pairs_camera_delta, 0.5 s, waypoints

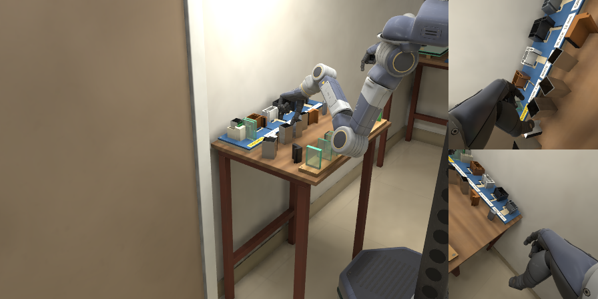R 655 -351 2132, 3 89 46, -90 -17 40, 54, tips 15 -1 124, 15 94 125, 6 43 74, -10 40 66, -21 39 60. L 243 -118 1885, -31 92 23, 54 38 -75, 31, tips 15 -15 124, 15 -78 125, 6 -44 74, -10 -40 66, -22 -39 60. Base. Camera 880, -3 -88 -46

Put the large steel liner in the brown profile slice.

R: position x=+0 y=+0 z=+0 thumb thumb_x=+0 thumb_y=-1 thumb_z=+0 index index_x=+0 index_y=+0 index_z=+0 middle middle_x=+0 middle_y=+0 middle_z=-1 ring ring_x=+0 ring_y=+0 ring_z=-1 little little_x=-1 little_y=+0 little_z=-1 | L: position x=+0 y=+27 z=+16 rotation rx=-0.1 ry=+0.1 rz=+0.1 grip=-7 thumb thumb_x=+0 thumb_y=-4 thumb_z=+0 index index_x=+0 index_y=+3 index_z=+0 middle middle_x=+0 middle_y=+0 middle_z=+1 ring ring_x=+0 ring_y=+0 ring_z=+0 little little_x=+0 little_y=-1 little_z=-1 | base forward=+0 left=+0 turn_left=+0.0
